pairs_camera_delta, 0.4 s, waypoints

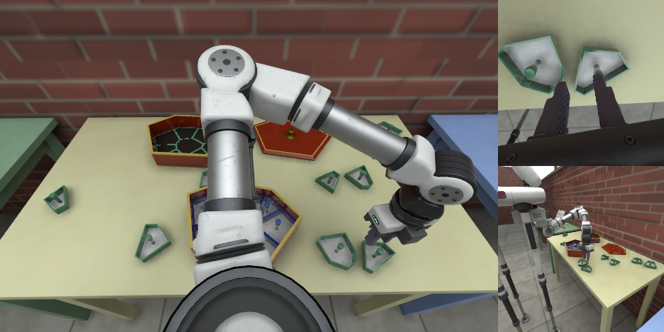R 291 162 506, 0 65 76, 98 -13 12, 28. Base. Head 0 50. Camera 584, 0 -65 -76

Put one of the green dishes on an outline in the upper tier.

position x=+23 y=+23 z=+11 rotation rx=+0.1 ry=-0.4 rz=-0.6 | base forward=+0 left=+0 turn_left=+0.0
